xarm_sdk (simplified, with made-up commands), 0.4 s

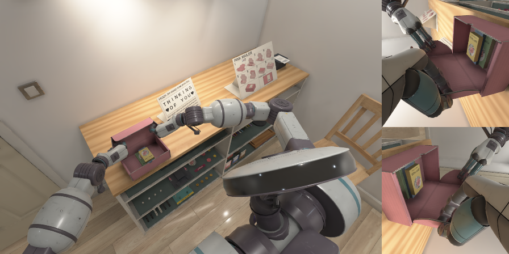R 784 -6 1021, 84 8 -54, -10 99 -1, 0, tips 22 42 152, 31 59 152, 6 64 153. L 786 230 1027, 85 -6 -53, 7 100 0, 0, tips 22 -45 152, 30 -62 153, 6 -67 153. Base. Camera 97 266 1839, 53 -39 -75, -60 -80 -1
right.set_servo_cartesian([783.5, -6.0, 1021.4, -179.3, 57.5, -173.6])
right.set_gripper_position(0)
right.move_thumb(22.2, 42.5, 151.9)
right.move_index(31.4, 59.1, 151.9)
right.move_middle(5.6, 63.8, 152.9)
left.set_servo_cartesian([786.1, 229.9, 1026.9, 179.5, 58.1, 175.5])
left.set_gripper_position(0)
left.move_thumb(22.3, -45.0, 151.9)
left.move_index(30.4, -62.1, 153.1)
left.move_middle(6.3, -67.3, 152.8)
base.move(0.0, 0.0, 0.0)

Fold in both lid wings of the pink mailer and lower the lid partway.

right.set_servo_cartesian([783.6, 3.8, 1021.5, -179.0, 59.3, -185.0])
right.move_thumb(23.6, 65.6, 143.6)
right.move_index(29.0, 46.8, 145.8)
right.move_middle(6.3, 56.4, 149.1)
left.set_servo_cartesian([785.4, 218.2, 1026.4, 179.7, 59.5, 186.8])
left.move_thumb(24.1, -66.3, 144.3)
left.move_index(28.9, -47.5, 146.4)
left.move_middle(6.4, -62.4, 150.5)
base.move(0.1, -0.1, 0.0)
